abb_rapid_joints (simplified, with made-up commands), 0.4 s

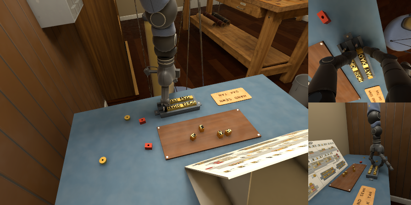R joints -2 107 -76 122 -12 -15 -2, 160 -682 48, 0 1 -100, -16 99 1, 68, tips 0 -19 175, 15 18 179, -15 125 156. Torso joints 885. Base. Camera 353 -1179 528, -34 65 -68, 92 38 -10
MoveAbsJ [-1.8,106.8,-75.8,122.4,-12.4,-14.8,-1.9], v10, fine, tool0;
g_MoveTo 68.5;
Set_thumb [0.0,-19.2,175.0];
Set_index [15.2,18.3,179.1];
Set_middle [-15.2,125.3,156.5];
Set_torso [884.6];
Set_base [0.0,0.0,0.0];

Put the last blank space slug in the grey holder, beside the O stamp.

MoveAbsJ [-1.8,106.7,-75.7,122.0,-12.4,-14.5,-2.0], v10, fine, tool0;
g_MoveTo 88.0;
Set_thumb [0.0,-37.8,178.9];
Set_index [15.2,18.9,178.5];
Set_middle [-15.2,126.6,155.5];
